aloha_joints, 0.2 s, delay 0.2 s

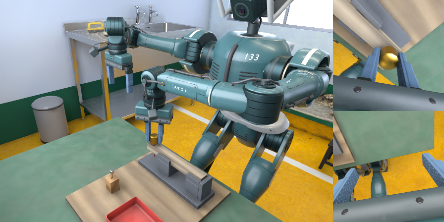R joints 102 68 -81 114 -77 106 -131, 388 -305 233, 0 1 -100, -1 -100 -1, 110. L joints 93 2 -92 85 93 -88 115, 417 -76 121, 0 0 -100, 54 -84 0, 29. Torso joints 247. Base. Camera 851 422 563, -62 -64 -46, -72 69 2
[1.625, 0.033, -1.610, 1.481, 1.629, -1.537, 2.012, 0.26, 1.779, 1.179, -1.415, 1.987, -1.345, 1.849, -2.282, 1.00, 0.247, 0.000, 0.000, 0.000]

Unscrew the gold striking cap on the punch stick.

[1.628, 0.037, -1.614, 1.491, 1.623, -1.532, 2.736, 0.40, 1.778, 1.181, -1.415, 1.989, -1.346, 1.848, -2.282, 1.00, 0.247, 0.000, 0.000, 0.000]
